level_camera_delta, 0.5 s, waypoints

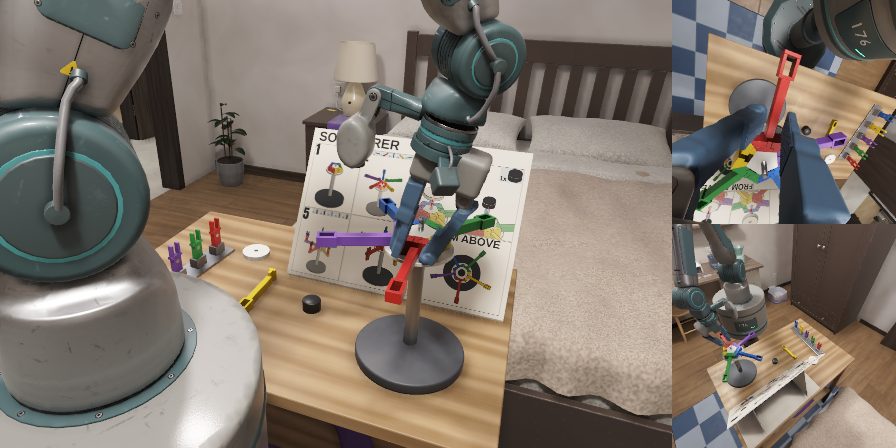R 92 311 567, -22 97 8, -91 -24 35, 23. Camera 543, 1 44 90, 100 -1 0

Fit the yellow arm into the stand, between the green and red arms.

R438460564500500500500
